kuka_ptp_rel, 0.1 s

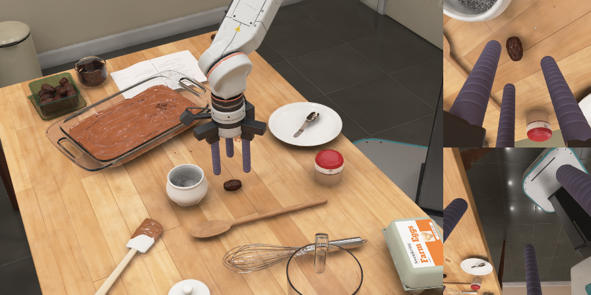R joints 124 21 77 113 91 94 -123, 433 41 252, 0 0 -100, 0 -100 0, 116. L joints 142 45 -52 75 25 -58 -31, 350 824 70, 0 0 -100, 41 -91 0, 56. Torso joints 787. Camera -8 1716 892, 30 -72 -63, -94 -35 -5

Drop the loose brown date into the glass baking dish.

L: PTP_REL {A1 -0.62, A2 0.46, A3 0.51, A4 -0.30, A5 -0.11, A6 0.40, A7 -0.09}
